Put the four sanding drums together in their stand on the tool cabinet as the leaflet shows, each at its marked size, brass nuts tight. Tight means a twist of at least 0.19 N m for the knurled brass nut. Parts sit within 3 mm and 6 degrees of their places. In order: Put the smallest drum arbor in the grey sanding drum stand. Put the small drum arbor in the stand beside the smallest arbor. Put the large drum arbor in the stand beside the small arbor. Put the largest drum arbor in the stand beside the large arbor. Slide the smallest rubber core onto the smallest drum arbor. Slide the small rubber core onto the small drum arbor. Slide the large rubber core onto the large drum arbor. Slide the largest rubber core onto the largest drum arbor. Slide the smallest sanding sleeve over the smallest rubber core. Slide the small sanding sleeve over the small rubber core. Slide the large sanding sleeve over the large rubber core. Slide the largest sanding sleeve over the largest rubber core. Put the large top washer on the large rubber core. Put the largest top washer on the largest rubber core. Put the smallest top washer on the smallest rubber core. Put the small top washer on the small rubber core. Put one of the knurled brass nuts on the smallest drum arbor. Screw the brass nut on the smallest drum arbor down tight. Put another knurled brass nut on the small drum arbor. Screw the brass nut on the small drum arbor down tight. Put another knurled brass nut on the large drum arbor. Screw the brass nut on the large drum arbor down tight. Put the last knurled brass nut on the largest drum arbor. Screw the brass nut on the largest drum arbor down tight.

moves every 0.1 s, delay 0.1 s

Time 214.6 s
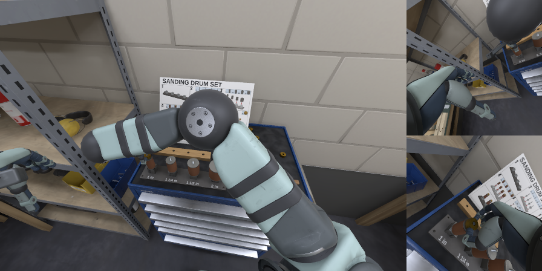C543 R448612338500600500510500600012t515522591i514556592m505538553r492536547e502537295 L421571286500600500540500409081t513510603i518411604m503411605r489410602e401522204

R501500500500489500500t500498500
R501500500500470500500i500501500e530490518
R502499500500457500500t499495500i499504500
R503498500500454501500
R502499500499454501500t500498500
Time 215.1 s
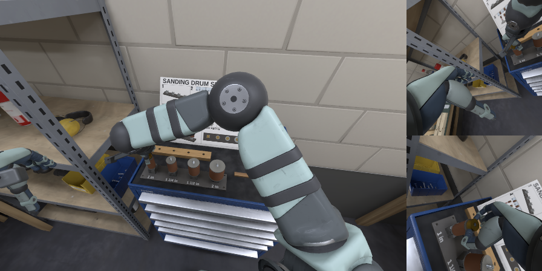C543 R448612339501600500463500593017t514518591i514559592m505538553r492535547e514533301 L421571286500600500540500409081t513510603i518411604m503411605r489410602e402522205

R501499499499453501500m500499504r500499504
R500500500500453501500t500501500m500498506
R501500500500453501500m500499507r500499505
R501499500499453500500m500500505r500499505
R501499500499453500500m500501504
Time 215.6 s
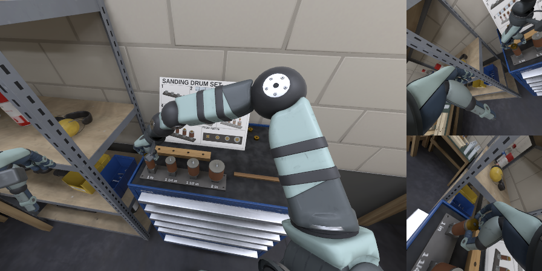C543 R448612338500600500405500530018t514518591i514561592m505536559r492534552e533534312 L420571286500600500540500409081t513510603i518411604m503411605r489410602e401523204

R501500501500453501500
R501500500500454501500
R500500499499454501500
R500500499499453500500
R501500499500464500500
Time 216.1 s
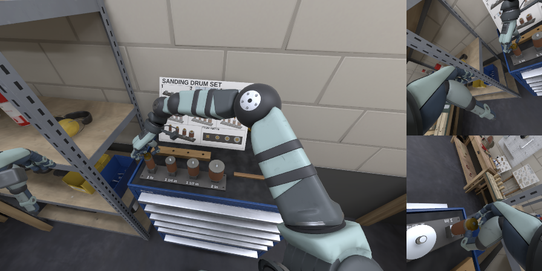C543 R448612339500600500417500444019t514518591i514561592m505537562r492533555e527544316 L421571286500600500540500409081t513510603i518411604m503411605r489410602e401522204

R502499498500483500500
hold
hold
R502499499
Rt500504500i500496500
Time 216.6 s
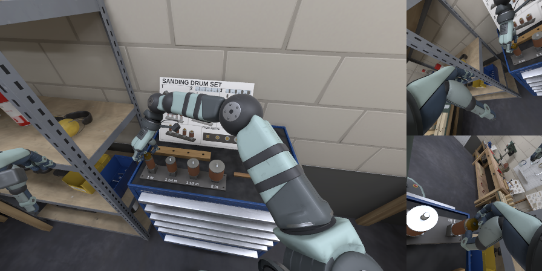C543 R448612339500600500433500426019t514518591i514561592m505537562r492533555e520549316 L421571286500600500540500409081t513510603i518411604m503411605r489410602e401522204

R501500499t501505500i501494500
hold
Ri500499500
Rt500499500i500499499
Rt500501499i501495498m500500499
Rt500505497i502491496m500500497r500500498
